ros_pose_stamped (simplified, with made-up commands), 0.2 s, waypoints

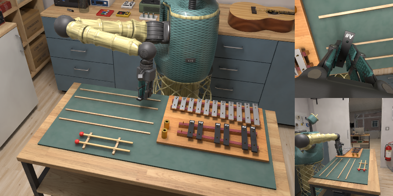R 514 -268 103, 13 -5 -99, -61 -79 -4, 23. Base. Camera 1680 -252 977, -79 0 -61, -1 100 1
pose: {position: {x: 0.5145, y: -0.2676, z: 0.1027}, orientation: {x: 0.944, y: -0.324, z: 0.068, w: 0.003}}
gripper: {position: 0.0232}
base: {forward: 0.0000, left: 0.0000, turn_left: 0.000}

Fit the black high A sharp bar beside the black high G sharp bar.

pose: {position: {x: 0.5344, y: -0.2518, z: 0.1182}, orientation: {x: 0.881, y: -0.470, z: 0.061, w: 0.014}}
gripper: {position: 0.0140}
base: {forward: -0.0001, left: 0.0000, turn_left: 0.000}
